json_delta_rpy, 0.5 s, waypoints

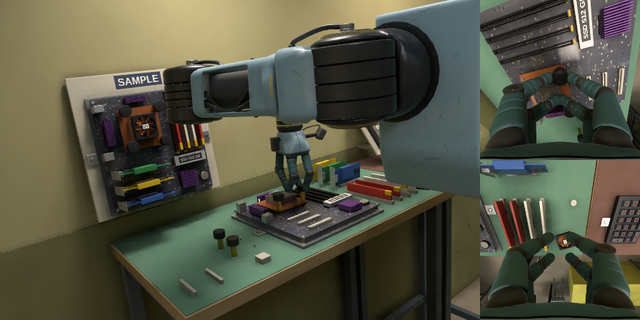R 385 -326 126, 0 0 -100, 0 -100 0, 16, tips 19 -16 131, 19 16 131, -19 16 131, -19 -17 131. L 443 6 75, 0 0 -100, -96 26 0, 18, tips 19 17 130, 19 -17 131, -19 -5 127, -19 5 127. Base. Camera -227 592 350, 82 -54 -22, -57 -82 -11

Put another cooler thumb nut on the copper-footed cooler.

{"right": {"position": {"x": 0.5, "y": -0.6, "z": -0.4}, "rotation": {"roll": 0.0, "pitch": 0.0, "yaw": -0.3}, "thumb": {"thumb_x": -0.4, "thumb_y": 0.1, "thumb_z": -0.3}, "index": {"index_x": 0.0, "index_y": 0.6, "index_z": 0.2}, "middle": {"middle_x": 0.0, "middle_y": -0.3, "middle_z": 0.0}, "ring": {"ring_x": 0.0, "ring_y": 0.5, "ring_z": -0.2}}, "left": {"position": {"x": 12.4, "y": -9.1, "z": 0.4}, "rotation": {"roll": 0.3, "pitch": -0.1, "yaw": -47.2}, "grip": 0.03, "thumb": {"thumb_x": -0.1, "thumb_y": -23.1, "thumb_z": -11.0}, "index": {"index_x": 0.0, "index_y": 35.9, "index_z": -22.0}, "middle": {"middle_x": 0.0, "middle_y": 22.0, "middle_z": -14.0}, "ring": {"ring_x": 0.0, "ring_y": -22.0, "ring_z": -15.0}}, "base": {"forward": -0.7, "left": 0.1, "turn_left": 0.0}}
